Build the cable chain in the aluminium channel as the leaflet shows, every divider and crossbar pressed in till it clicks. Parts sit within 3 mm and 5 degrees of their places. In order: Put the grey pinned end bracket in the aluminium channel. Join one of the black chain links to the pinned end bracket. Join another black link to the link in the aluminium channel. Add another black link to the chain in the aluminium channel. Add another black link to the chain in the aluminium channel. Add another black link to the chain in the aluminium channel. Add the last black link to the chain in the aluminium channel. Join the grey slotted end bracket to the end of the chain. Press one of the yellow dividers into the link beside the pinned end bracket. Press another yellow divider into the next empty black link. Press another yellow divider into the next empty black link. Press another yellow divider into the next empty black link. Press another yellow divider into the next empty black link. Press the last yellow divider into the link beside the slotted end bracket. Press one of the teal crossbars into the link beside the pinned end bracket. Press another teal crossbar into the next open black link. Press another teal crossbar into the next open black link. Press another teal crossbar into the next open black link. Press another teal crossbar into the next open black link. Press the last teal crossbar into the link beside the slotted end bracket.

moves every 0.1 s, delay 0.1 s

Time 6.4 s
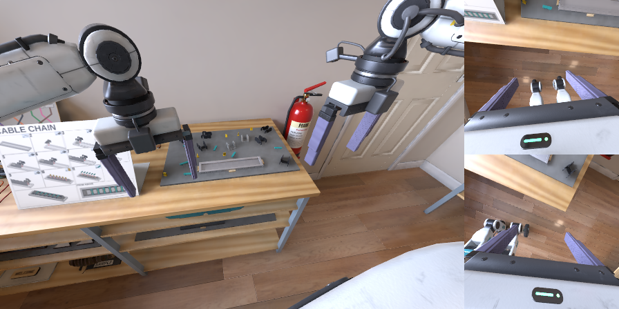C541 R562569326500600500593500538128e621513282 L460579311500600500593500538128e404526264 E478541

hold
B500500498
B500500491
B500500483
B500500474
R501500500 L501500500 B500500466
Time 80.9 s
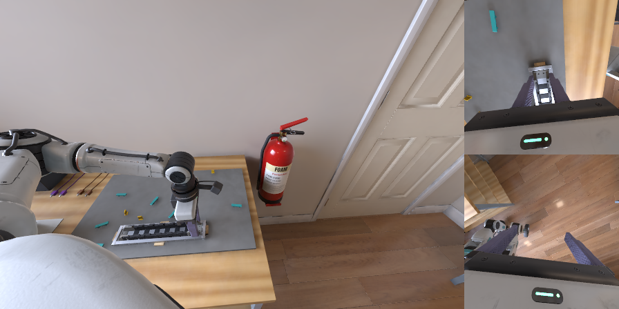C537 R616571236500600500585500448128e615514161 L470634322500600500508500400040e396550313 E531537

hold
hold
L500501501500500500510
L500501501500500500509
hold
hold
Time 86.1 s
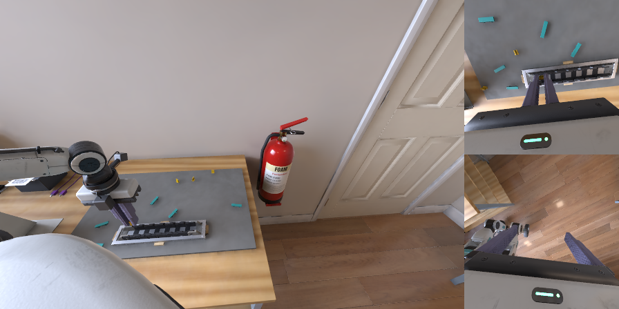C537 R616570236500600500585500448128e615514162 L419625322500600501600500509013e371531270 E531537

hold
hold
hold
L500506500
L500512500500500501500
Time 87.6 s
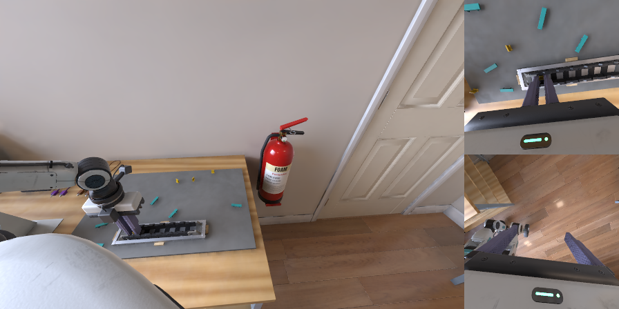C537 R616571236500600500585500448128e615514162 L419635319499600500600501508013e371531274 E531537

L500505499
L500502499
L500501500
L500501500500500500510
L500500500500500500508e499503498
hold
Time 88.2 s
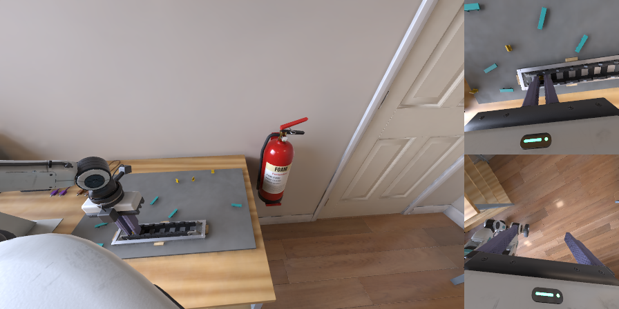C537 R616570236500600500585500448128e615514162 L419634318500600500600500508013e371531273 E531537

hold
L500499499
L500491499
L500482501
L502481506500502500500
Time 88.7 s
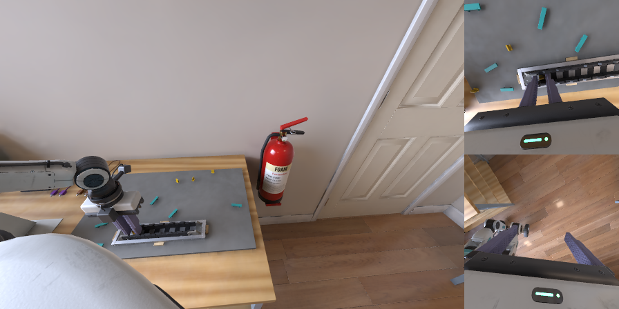C537 R616570236500600500585500448128e615514161 L420633318500600500600500508021e371531272 E531537

L504485513500505500505
L508492526500508500500
L512498538500512500500
L514500547499515500500
L516500553500517500500
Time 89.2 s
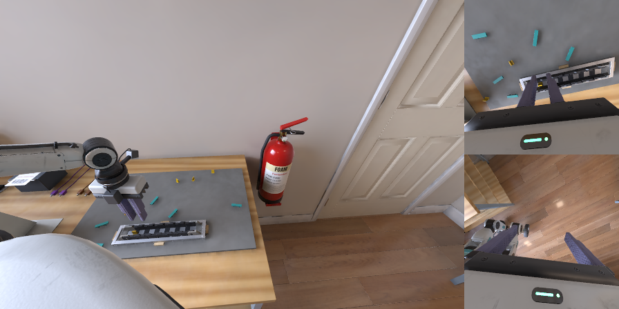C537 R616570236500600500585500448128e615514162 L423626329500600500600500495026e373534279 E531537

L517500555501517500500
L517500555501517500500
L517500556501517500500
L516501555501517500500
L514500550501516501500e530509532
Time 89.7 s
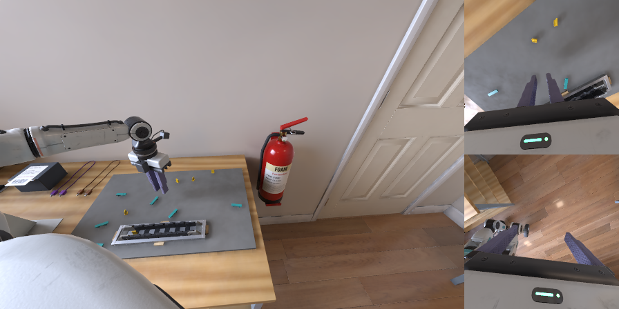C537 R616570236500600500585500448128e615514161 L432626359501600499593499464026e385543303 E531537

L512500543501514501500
L508504531502509500500
L504510518502505500500
L501507508
L500502503501501501500
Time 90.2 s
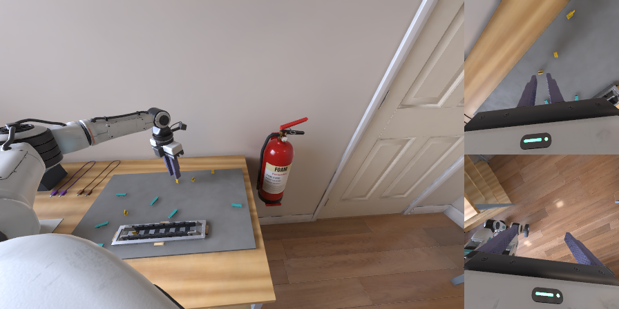C537 R616571236500600500585500448128e615514161 L438628378501600499583499444026e399548316 E531537

L499500501
hold
hold
hold
L500507499
L500513499
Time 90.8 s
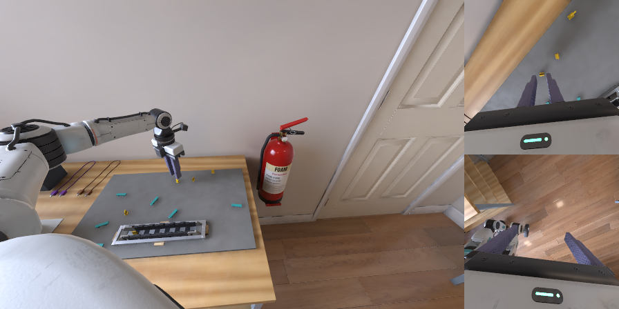C537 R616571236500600500585500448128e615514161 L438629379500600500582500443026e399548316 E531537

L500514500500501500500
L500511500
L500509500
L500507500
L500505500
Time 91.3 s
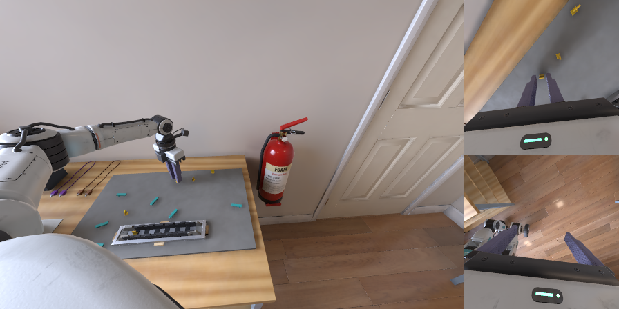C537 R616571236500600500585500448128e615514161 L438635379500600500582500443026e400550316 E531537

hold
hold
L500500500500500500474
hold
hold
hold
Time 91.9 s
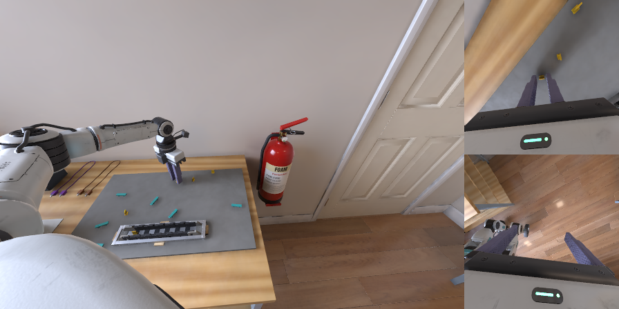C537 R616571236500600500585500448128e615514161 L438637379500600500582500443026e401551317 E531537

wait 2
L501499500
L500491500
L500483499
L499478494500498500500
L498478487500495500500
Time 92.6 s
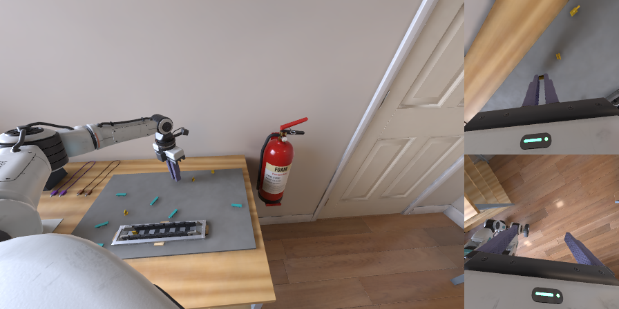C537 R616571236500600500585500448128e615514161 L438633379500600500582500443013e400550316 E531537

L495482475499491499500
L493489463499488499500
L492495453499486500500
L492499447499484500500
L491500445499482500500
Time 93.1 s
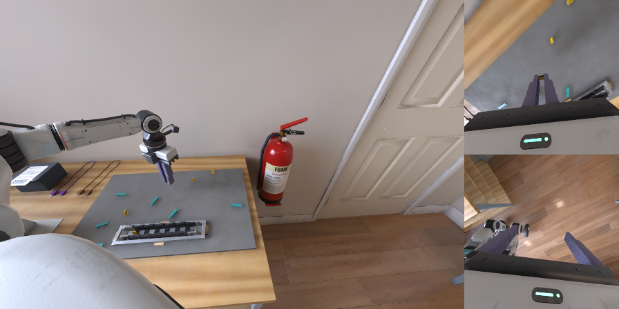C537 R616571236500600500585500448128e615514161 L435625363500600501591500459013e388544306 E531537

L491501445499482500500
L491501445499482499500e478488464
L491501446498482499500
L492501451498484499500
L493502458499487500500
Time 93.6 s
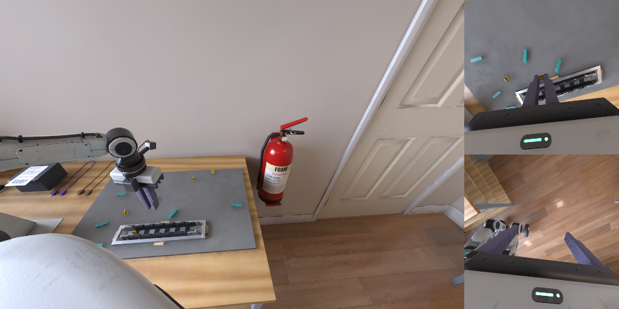C537 R616571236500600500585500448128e615514162 L430624333500600501600500492013e375537286 E531537

L495506470499490500500
L497510482499494500500
L498508492
hold
hold
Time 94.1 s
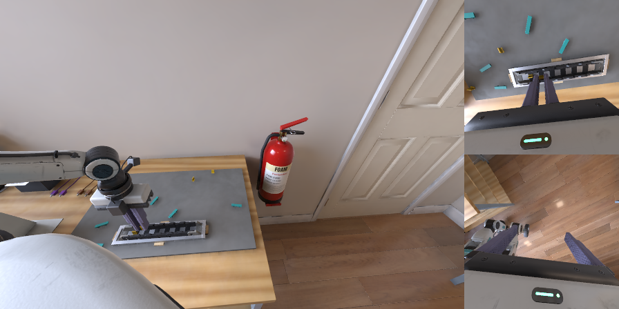C537 R616570236500600500585500448128e615514161 L428628319500600500600500507013e372533277 E531537

hold
L501494506500502500500
L503489514500504500500
L505492525500508500500
L506498537500512500500
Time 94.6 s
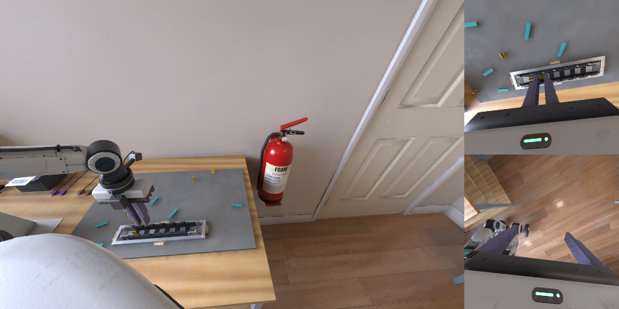C537 R616570236500600500585500448128e615514162 L429625323500600500600500503013e372533278 E531537

L508500547500515500500
L509500552501517500500
L509500554501517500500
L509500555501517500500
L509500555501518501500
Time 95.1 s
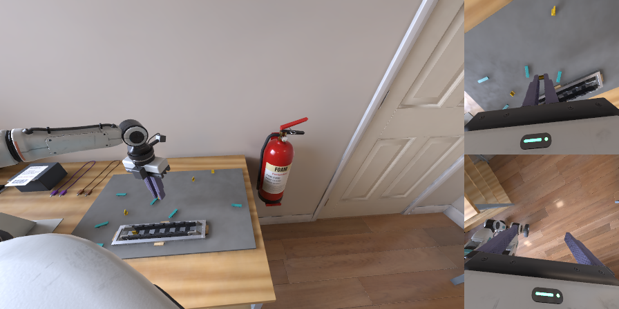C537 R616570236500600500585500448128e615514161 L433625350501600499596499473013e380540296 E531537

L508501554501518501500
L508503549502516500500e528507530
L506505542502513500500e525505523
L504507531502509501500
L502512518501506501500
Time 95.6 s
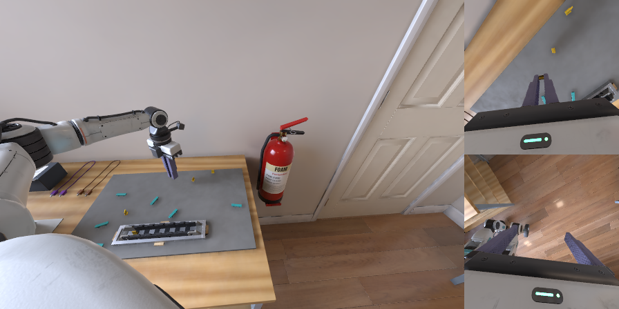C537 R616570236500600500585500448128e615514161 L437626374501600499585499447013e396547313 E531537

L500515509
L500517503
L499515500501500500500
L500512500
L500509500
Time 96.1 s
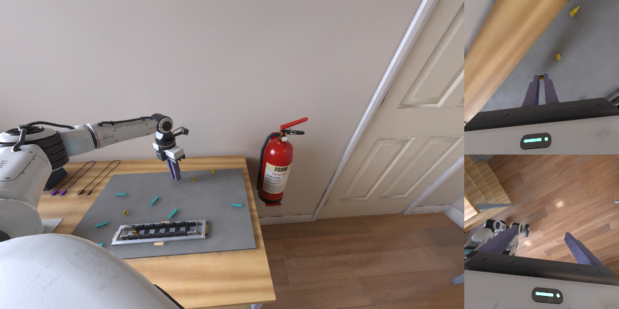C537 R616570236500600500585500448128e615514161 L438633379500600500582500443013e400550316 E531537

L500506500
L500504500
L500502500500500500513
hold
hold
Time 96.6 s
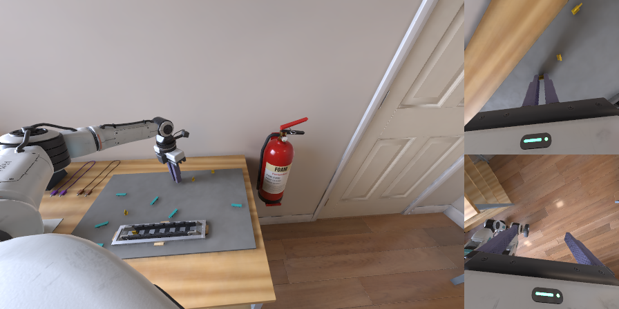C537 R616570236500600500585500448128e615514161 L438637379500600500582500443013e401551317 E531537

hold
L500499500
L500491500
L500484500
L500488499
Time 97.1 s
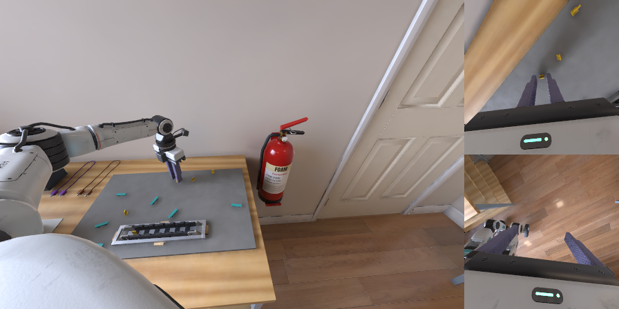C537 R616570236500600500585500448128e615514161 L438634379500600500582500443026e400550316 E531537

hold
hold
hold
L500492500
L500485500
L500489500
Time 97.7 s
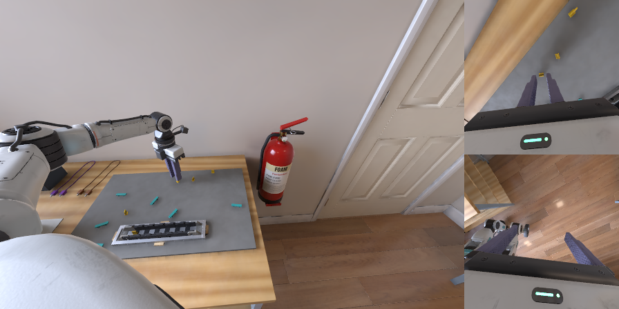C537 R616570236500600500585500448128e615514161 L438631379500600500582500443026e399549316 E531537

L500497500
L500502501
L500503501
hold
L500501500
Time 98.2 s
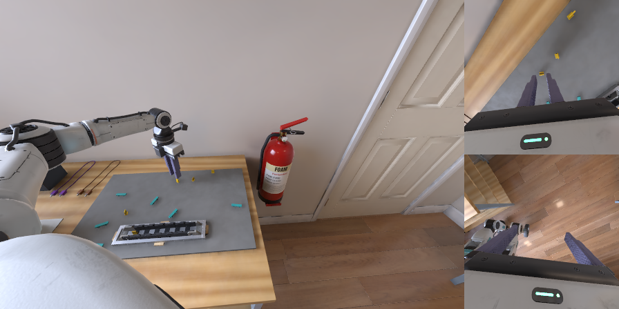C537 R616570236500600500585500448128e615514161 L438629379500600500582500443026e399549316 E531537

hold
hold
L500507500
L501513500500499500500
L501514500
L500511500
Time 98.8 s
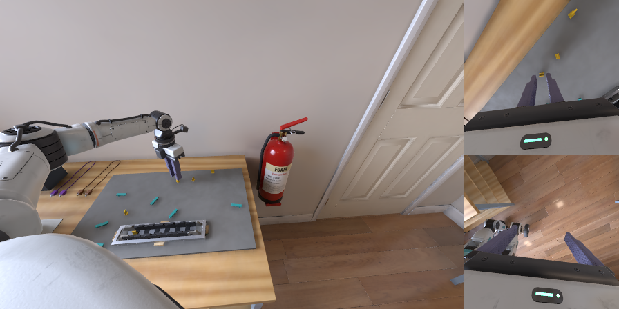C537 R616570236500600500585500448128e615514161 L438632379500600500582500443026e400550316 E531537

L500509500
L500507500
L500505500
hold
hold
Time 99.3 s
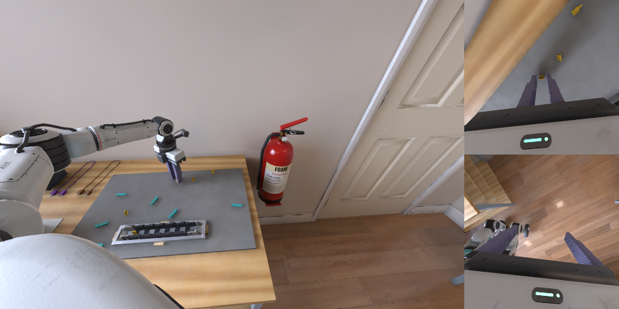C537 R616570236500600500585500448128e615514161 L438636379500600500583500444026e401551317 E531537

L500500500500500500474
hold
hold
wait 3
L500499500
L500492500
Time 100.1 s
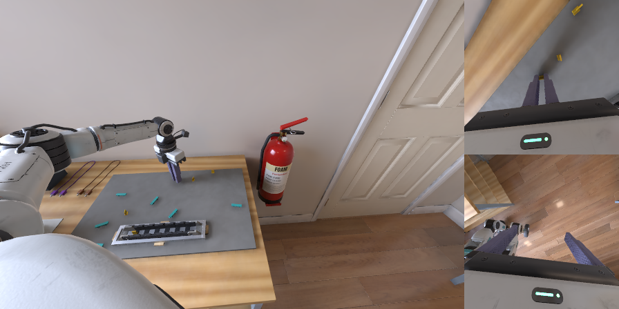C537 R616570236500600500585500448128e615514161 L438636379500600500583500444013e401551317 E531537

L500483499
L499478494500498500500
L498477487499496500500
L496482475499492500500
L494489463500488500500
